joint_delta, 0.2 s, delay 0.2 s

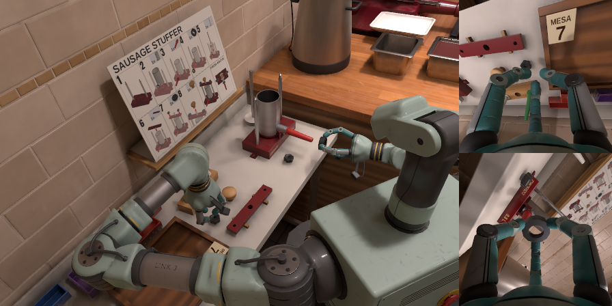R joints 33 65 -61 112 77 10 -32, 535 -211 88, 74 66 -10, -5 19 98, 40, tips 0 -27 146, 25 14 146, -24 14 146. L joints 78 60 -70 129 125 -116 68, 409 257 125, 13 -8 -99, -77 62 -15, 17, tips 0 17 146, 14 -9 146, -14 -8 146. Torso joints 361. Base. Camera -218 365 921, 70 -22 -68, -38 -92 -10

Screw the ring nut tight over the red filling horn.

R425423571461664572365486t500518492i477487488m523488489 L500500500500500500500499t500499500i500500500m500500500 B500500500
